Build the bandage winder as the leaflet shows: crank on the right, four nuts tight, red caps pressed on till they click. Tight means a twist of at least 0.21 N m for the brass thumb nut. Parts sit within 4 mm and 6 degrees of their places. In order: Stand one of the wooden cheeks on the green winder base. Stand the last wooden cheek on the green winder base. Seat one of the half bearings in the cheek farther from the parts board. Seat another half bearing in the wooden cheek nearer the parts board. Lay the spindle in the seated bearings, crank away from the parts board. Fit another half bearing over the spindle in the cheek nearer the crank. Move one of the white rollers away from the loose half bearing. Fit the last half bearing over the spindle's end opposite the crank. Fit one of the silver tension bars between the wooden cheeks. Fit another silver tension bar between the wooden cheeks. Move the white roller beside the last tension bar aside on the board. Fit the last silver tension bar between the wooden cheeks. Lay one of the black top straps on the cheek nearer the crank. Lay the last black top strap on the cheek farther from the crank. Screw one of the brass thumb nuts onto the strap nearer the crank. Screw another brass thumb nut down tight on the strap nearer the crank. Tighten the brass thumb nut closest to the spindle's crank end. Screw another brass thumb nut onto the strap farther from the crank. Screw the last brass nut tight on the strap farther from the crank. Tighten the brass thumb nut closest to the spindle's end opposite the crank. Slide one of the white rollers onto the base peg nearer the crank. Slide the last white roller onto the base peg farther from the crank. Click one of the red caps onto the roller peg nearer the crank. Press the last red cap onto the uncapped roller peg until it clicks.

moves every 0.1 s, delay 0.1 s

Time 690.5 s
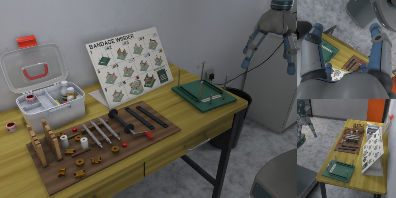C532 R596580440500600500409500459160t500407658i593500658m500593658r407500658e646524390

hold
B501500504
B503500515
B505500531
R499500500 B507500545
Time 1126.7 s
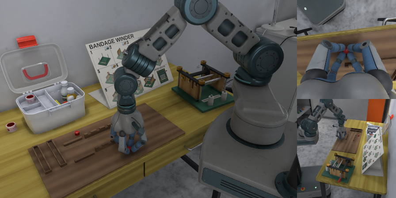C532 R481652414500600500404500528015t500482655i517500654m500516654r483500654e529533421

R500493500
R500485500500501500500t500502499
R501477500500502500500
R503472502500503500500e516488502
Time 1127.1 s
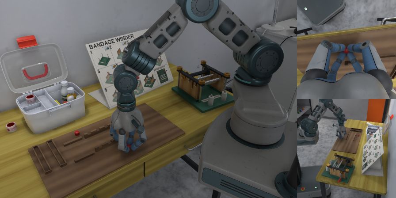C532 R481649414500600500404500528015t500482655i517500654m500516654r483500654e531531421

R511472509500503499500
R521476517500504499500
R532483526500506500500
R541488533500508500500
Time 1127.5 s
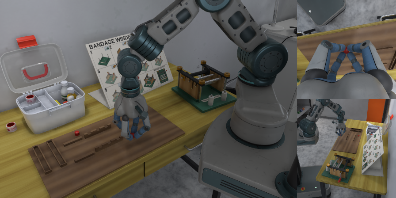C532 R486637418500600500406500533015t500482655i517500654m500516654r483500654e540525424

R547489536500509499500
R548490537500509499500
R548490538500510499500e543489507
R548490538501511499500r506500498e542490504
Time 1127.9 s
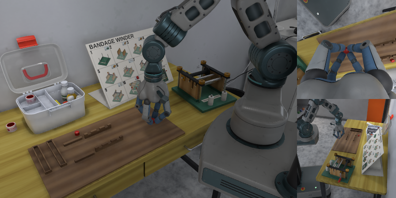C532 R505632432499600500411500545015t500482655i517500654m500516654r483500654e557517428

R548489538501511499500
R546489538500511500500
R547490538500511500500
R549490538500512499500
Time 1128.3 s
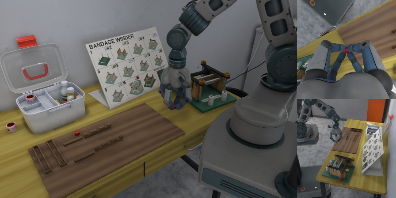C532 R525628449499600500419499559015t500482655i517500654m500516654r484500655e575512430

R548490538500511499500
R547490538500511499500
R548490538500511499500
R547489538500510499500
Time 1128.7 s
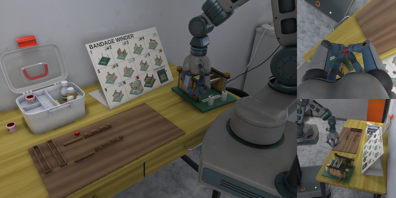C532 R547623465499600500430500571015t500482655i517500654m500516654r484500655e588510431

R547489538501509499500i495501498r506501497
R548490538501509499500i495501498m500496499r506501497
R548492538500509500500i495501498r506501497e517506508
R546495537500507500500i495501498r506501497
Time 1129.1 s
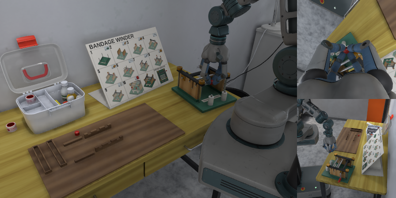C532 R567619481500600500441500581015t500482655i517500654m500516654r484500655e597510432

R540508531501505499500m500496498r506501497
R530522525501503499500r506501497
R518533515r506501497
R508536506501501500500i494501497r506501497
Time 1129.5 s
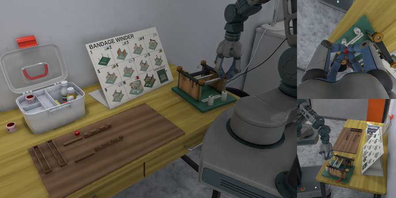C532 R585622495500600499447500585015t500482655i517500655m500516654r484500655e601514439

R501529501i494501497r506501497
R499520500i494501497r506501497
R499510499i495501498r506501497
Rt500501500i495501498r506501497
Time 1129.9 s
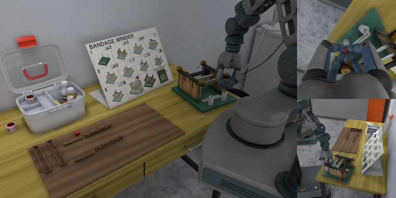C532 R587634496500600500448500585015t500482655i517500654m500516654r484500655e600518447

Ri495501498r506501497
Ri494501497r506501496
Rt500502499i494501497r506501497
R500500500i494501497r506501497
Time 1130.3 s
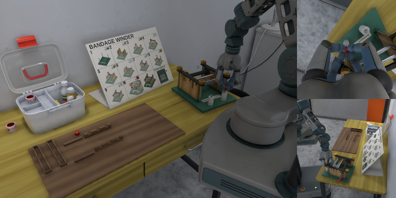C532 R587635496500600500448500585015t500482655i517500655m500516654r484500654e600518447

Ri495501497r506501497
Ri495501497r506501497
Ri495501497r506501497
Ri495501497r506501497
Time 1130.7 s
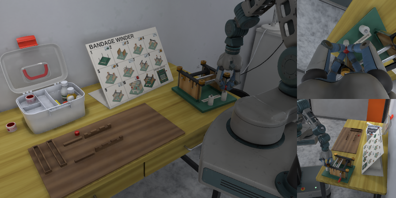C532 R587635496500600500448500585015t500482655i517500654m500516654r484500654e600518447

R501503500i495501498r506501497
R501506501i495501498r506501497
R500507501i495501498m501496498r506501497
R500506500i494501497m501496498r506501497
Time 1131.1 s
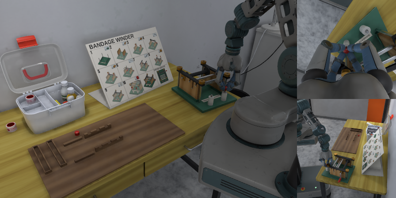C532 R587636496500600500448500585015t500482655i517500654m500516654r484500654e600519448

Ri494501497m501496498r506501497
Ri495501497m501496498r506501497
Ri495501498m501496498r506501497
Ri495501498m501496498r506501497
